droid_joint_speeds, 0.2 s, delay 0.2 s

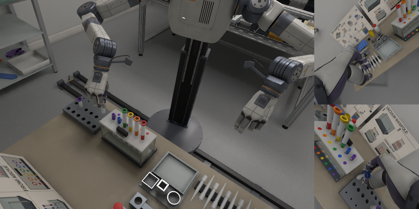R joints 46 53 -57 108 41 -65 43, 567 -233 954, 0 1 -100, 99 15 0, 7, tips 15 34 124, 24 55 126, 7 57 126, -10 41 57, -22 42 51. L joints 45 70 -46 117 65 -62 22, 519 300 1043, 0 0 -100, -94 35 0, 16, tips 15 -31 124, 24 -62 125, 7 -63 125, -10 -40 66, -21 -39 59. Torso joints 781. Camera 1085 157 1593, -68 -20 -71, -37 92 9

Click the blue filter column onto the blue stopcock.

[0.43, -0.55, -0.08, -0.21, 0.00, -0.45, 0.12, 1.00, 0.000, 0.000, 0.000, 0.000, 0.000, 0.000, 0.000, 0.000, 0.000, 0.000, 0.000, 0.000, 0.000, 0.000, 0.000, 0.00, 0.00, 0.00, 0.00, 0.00, 0.00, 0.00, 0.83, 0.000, 0.000, 0.000, 0.000, 0.000, 0.000, 0.000, 0.000, 0.000, 0.000, 0.000, 0.000, 0.000, 0.000, 0.000, 0.001]
